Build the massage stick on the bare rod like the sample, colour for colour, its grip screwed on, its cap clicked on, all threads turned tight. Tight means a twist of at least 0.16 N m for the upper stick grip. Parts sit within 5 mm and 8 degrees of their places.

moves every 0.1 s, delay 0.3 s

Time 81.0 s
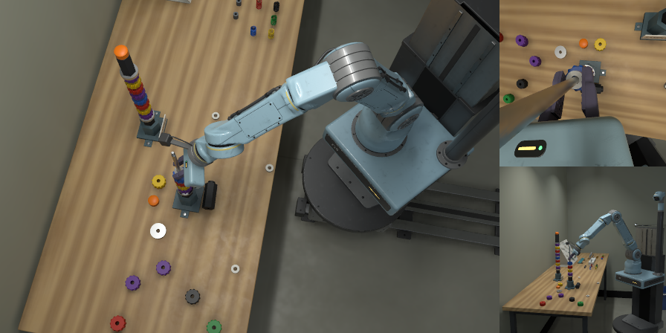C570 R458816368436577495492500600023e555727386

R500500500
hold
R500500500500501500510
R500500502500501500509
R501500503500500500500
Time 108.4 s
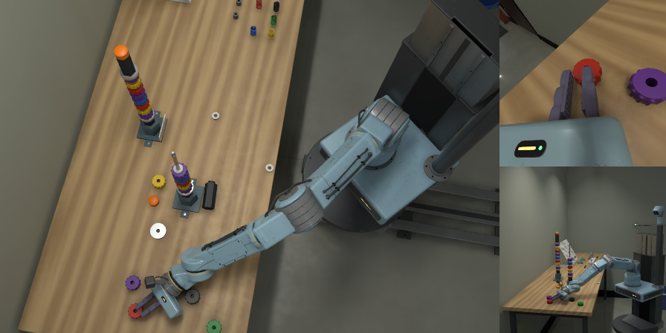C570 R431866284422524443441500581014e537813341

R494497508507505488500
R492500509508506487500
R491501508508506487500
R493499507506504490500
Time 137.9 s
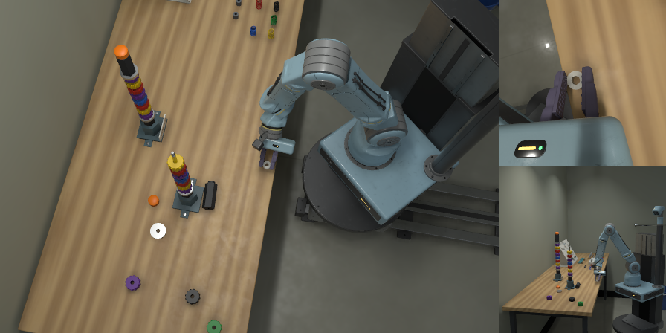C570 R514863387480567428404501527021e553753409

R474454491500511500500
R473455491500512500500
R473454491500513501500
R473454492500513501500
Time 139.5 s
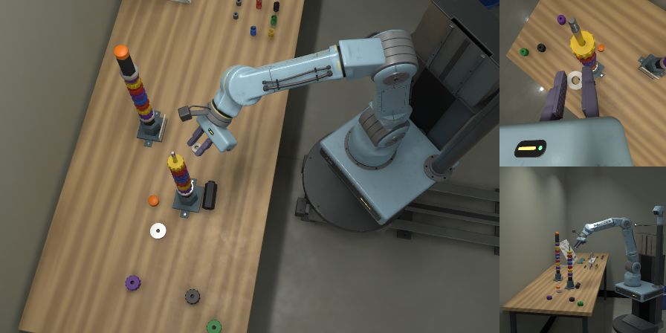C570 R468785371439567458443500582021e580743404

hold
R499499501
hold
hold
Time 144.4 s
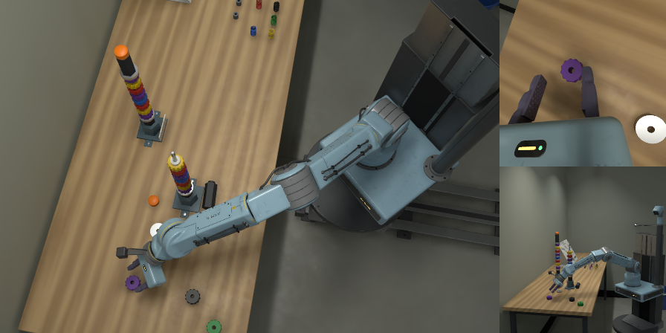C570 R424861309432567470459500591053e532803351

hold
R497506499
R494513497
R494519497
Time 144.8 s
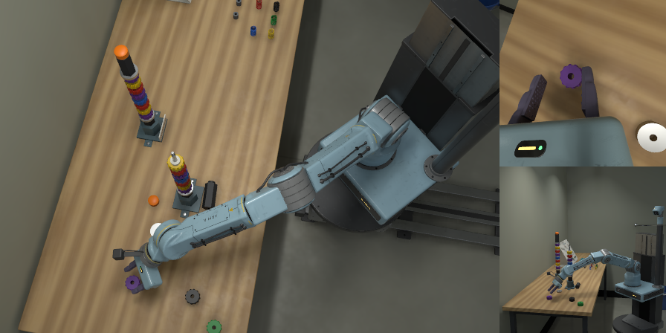C570 R423862308432567470459500591053e532804351

R497519498
R499517499
R500514500
R500508500
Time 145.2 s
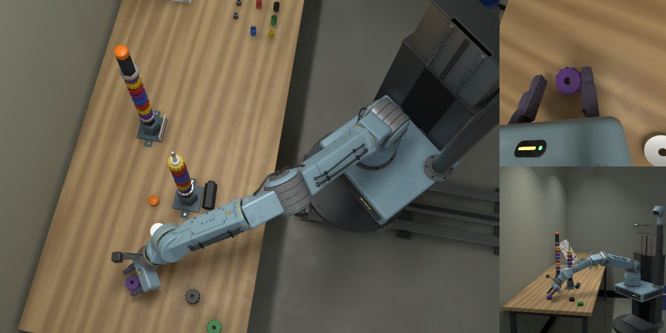C570 R421869307432567470459500591053e529811350

hold
hold
R500499500500501500478
hold
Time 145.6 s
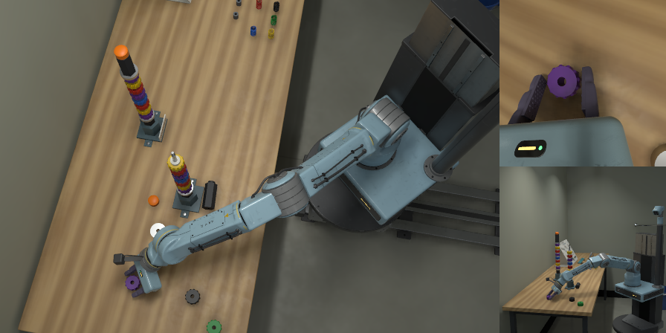C570 R421873307432567470459500591053e529813350

R500500500
Re498497505
hold
hold
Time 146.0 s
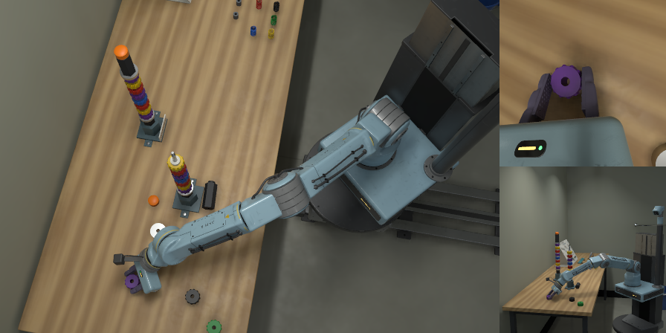C570 R421872307432567471460500592041e529813349

R500499500
R501493500
R503483502
R512472508
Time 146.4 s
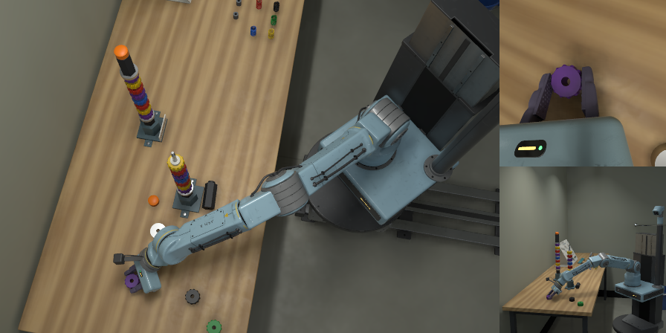C570 R421872307432567471460500592040e528812351

R523465516
R531463521500499500500
R535466524
R535468526
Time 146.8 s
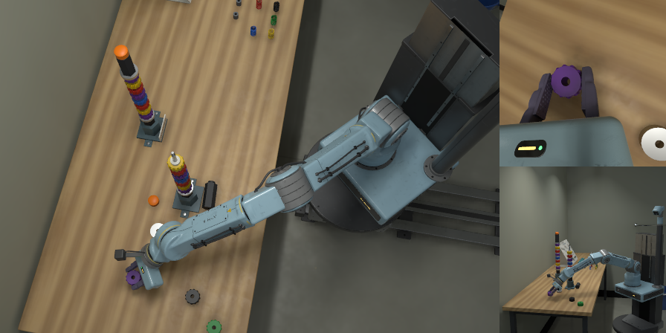C570 R426862311432567470460500592040e533799352

R536467527
R535468529
R535469529
R533468530
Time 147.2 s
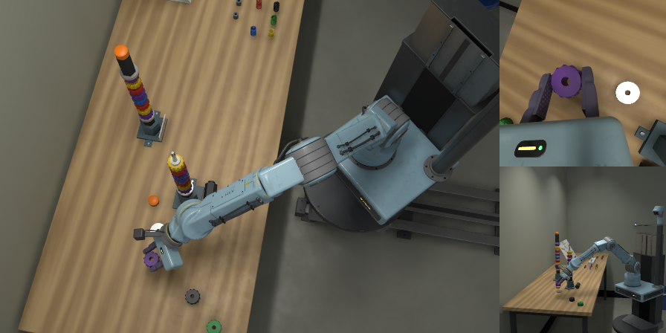C570 R441847322432567470459500591040e544775363

R533468529500499499500
R532467530
R531466530
R529465530501500500500
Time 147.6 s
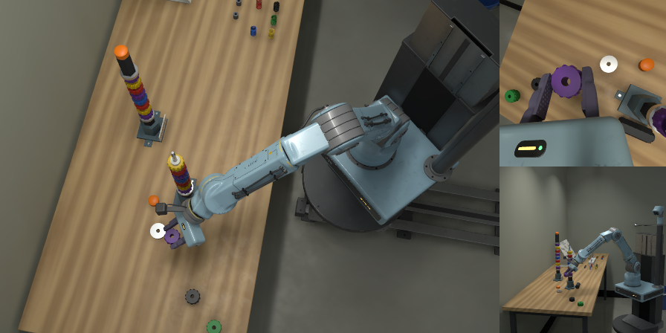C570 R455833334432567469459500591040e557759375

R526466531501500500500
R524463532
R521461533500500500500
R517459533500499500500
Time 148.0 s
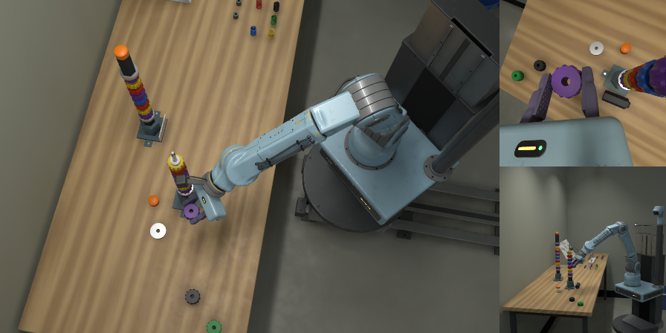C570 R468818347432567469458500591040e573748386

R512458532
R503456530
R494455528
R482457524
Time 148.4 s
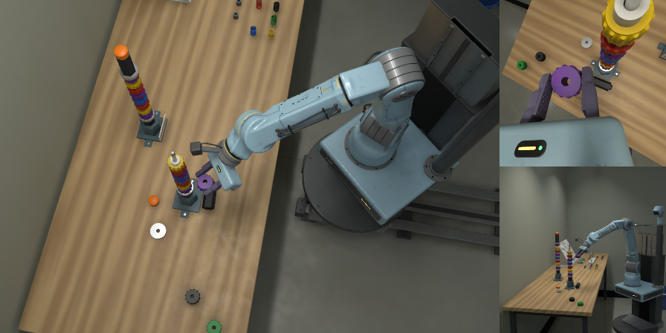C570 R475800361433567468457500590040e586742398

R475462517
R476473509
R483483505
R491492502
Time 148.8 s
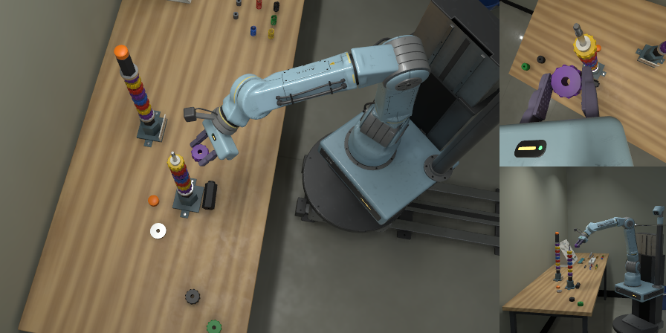C570 R469782371433567468457500590040e584742400

hold
hold
hold
R493500496
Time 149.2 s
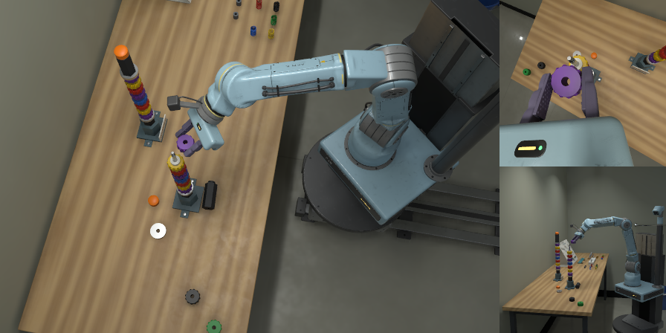C570 R465778373433567468457500590040e581743398

R485501493e485505493
R481504491
R482505493
R489509494
R496512499
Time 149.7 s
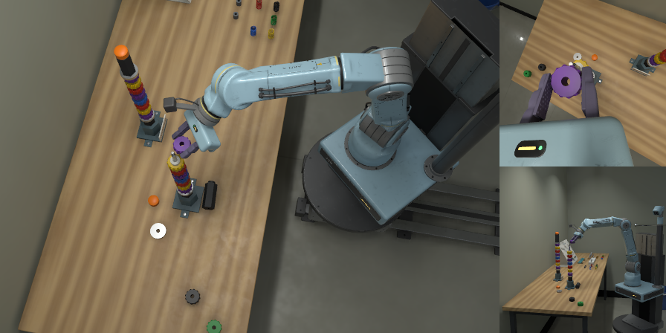C570 R460778371433567469457500590040e575745395

R501512501
R500513500
R500515500
R500516500
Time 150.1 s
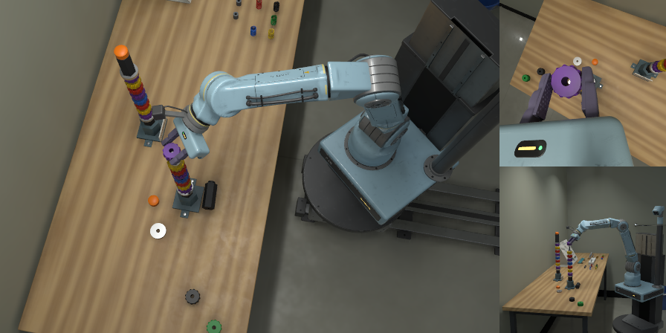C570 R457782369433567468457500590040e573746393

R500514500
R500512500
R500507500
hold
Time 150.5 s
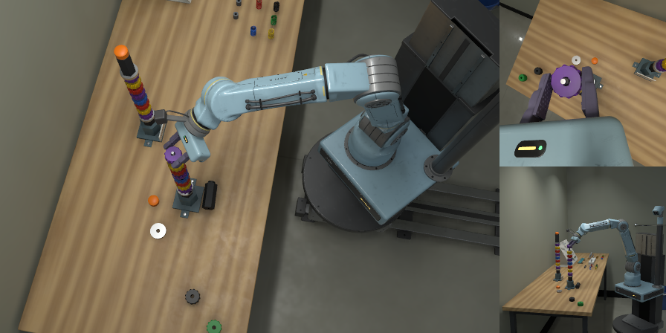C570 R457789369433567468457500590040e572747393

hold
hold
R500500502500500500510
R500499503
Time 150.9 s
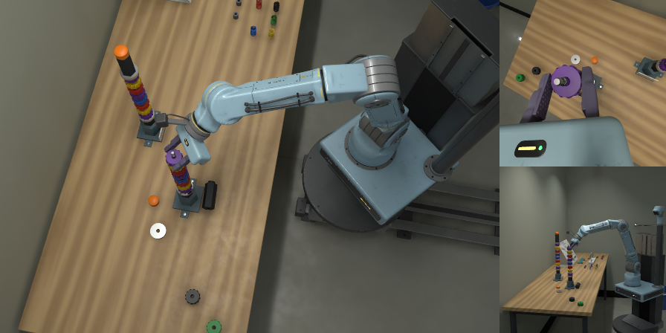C570 R457791369433567468457500590040e572747393

R506497506
R515496506500500500506
R528499501500501500500
R536505492500502500500
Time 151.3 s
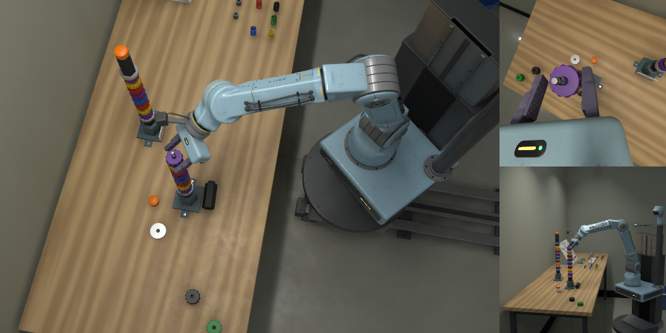C570 R457791370433567468457500590051e573746394

R535515479500504500500
R529526470500505499500
R521535464500506499500
R514539466500507500500
